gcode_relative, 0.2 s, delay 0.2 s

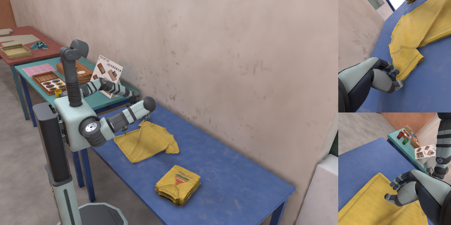R 356 96 101, -11 1 -99, 5 100 1, 22, tips 13 22 104, 17 56 105, 3 57 106, -11 57 102. L 599 278 16, -8 -11 -99, -55 84 -5, 20, tips 13 -23 104, 17 -57 106, 3 -56 105, -11 -55 102. Base. Camera -253 -1327 1151, 48 71 -51, 83 -55 2

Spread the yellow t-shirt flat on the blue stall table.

T1 G91 G1 X0.0 Y0.0 Z0.0 A0.0 B0.0 C0.0 S22.0
T2 G91 G1 X0.0 Y0.0 Z0.0 A0.0 B0.0 C0.0 S21.5
T2 M100 (thumb) -0.4 -1.5 0.0
T2 M100 (index) 0.0 1.2 0.1
